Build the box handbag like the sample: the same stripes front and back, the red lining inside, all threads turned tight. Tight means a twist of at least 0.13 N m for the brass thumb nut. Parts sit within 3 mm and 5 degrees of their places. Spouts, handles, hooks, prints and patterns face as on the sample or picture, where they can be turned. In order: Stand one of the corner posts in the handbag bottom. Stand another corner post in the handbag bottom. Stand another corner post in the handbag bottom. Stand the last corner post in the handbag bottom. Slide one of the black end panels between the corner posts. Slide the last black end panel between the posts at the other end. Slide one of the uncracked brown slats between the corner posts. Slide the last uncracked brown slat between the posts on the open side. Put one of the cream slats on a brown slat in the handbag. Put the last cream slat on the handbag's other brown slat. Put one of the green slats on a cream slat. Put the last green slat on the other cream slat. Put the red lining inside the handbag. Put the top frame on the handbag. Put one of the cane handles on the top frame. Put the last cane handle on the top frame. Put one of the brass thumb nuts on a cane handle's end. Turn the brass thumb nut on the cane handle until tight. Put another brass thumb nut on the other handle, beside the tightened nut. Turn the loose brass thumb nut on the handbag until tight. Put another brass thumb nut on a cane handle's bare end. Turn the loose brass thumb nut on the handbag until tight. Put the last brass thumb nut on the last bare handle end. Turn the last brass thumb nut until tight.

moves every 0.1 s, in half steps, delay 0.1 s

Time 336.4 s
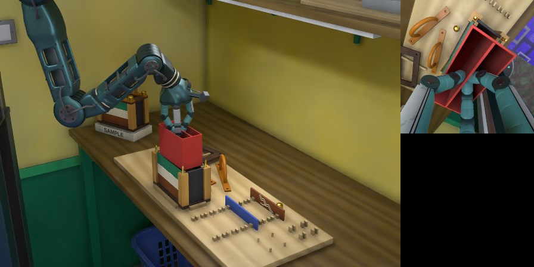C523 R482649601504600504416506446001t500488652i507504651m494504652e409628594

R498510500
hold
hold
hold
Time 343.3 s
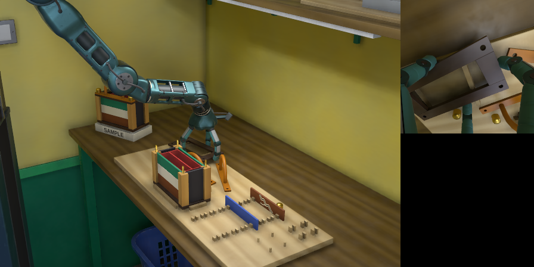C523 R500691662500600500470500405107t500438653i552530653m446531652e436616616

R489414439500506500500
R488418427500506500500
R487422423500506502500
R487422423499506502500
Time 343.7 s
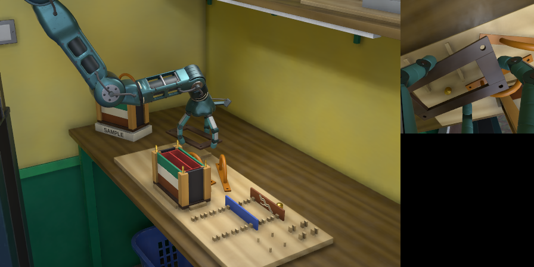C523 R497673649501600501466501406107t500438653i552530653m446531652e429621608

R486428421498506500500
R487436415498508500500
R485456405499508502500
R484478395499508502500
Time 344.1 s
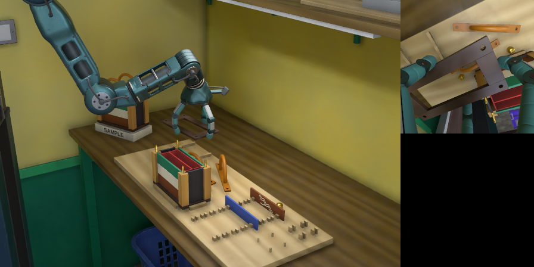C523 R494658631501600500461501408106t500438653i552530653m446531652e426623601

R483494391498508500500
R483498391498508500500
R482500395499508502500
R483502399500508502500
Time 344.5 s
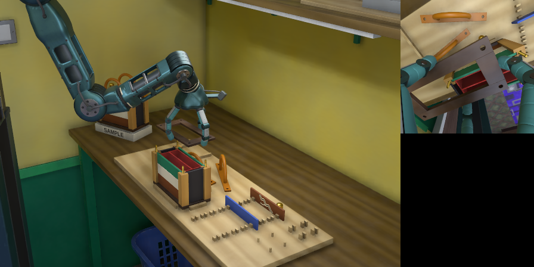C523 R491657608500600500456500410106t500438653i552530653m446531652e421625594

R486508419500508500500
R490514443
R495518470498502500500
R500518492
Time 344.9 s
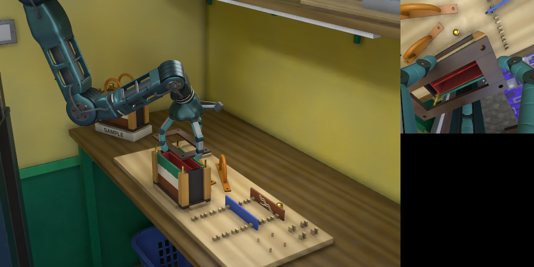C523 R488659592500600500452501412106t500438653i552530653m446531652e419625590

R500512500
R500504502498500500500
hold
hold
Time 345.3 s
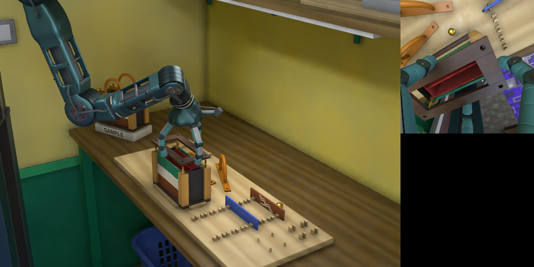C523 R488661592500600499452499412106t500438653i552530653m446531652e419626590

R500500500
R500504502500498500500
R499508504
R499510504498498500500
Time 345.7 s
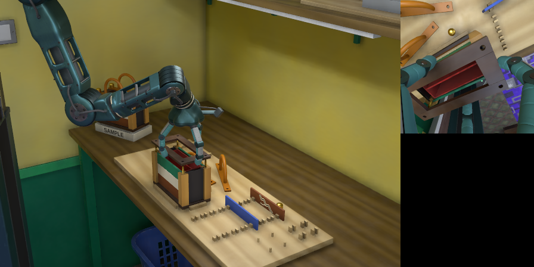C523 R488662592500600499453499412106t500438653i552530653m446531652e419626590

R500510502
R500510500
R498510500
R498512500
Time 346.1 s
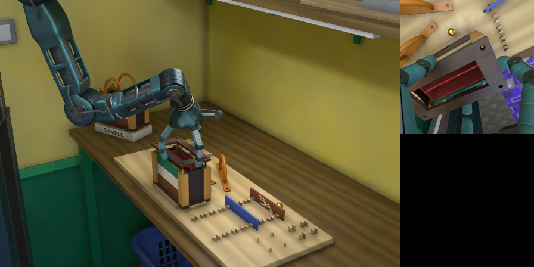C523 R488664592500600498453498412106t500438653i552530653m446531652e418626591

R500510500
Ri483492499m518489499
R500502500
Ri483492499m518489499
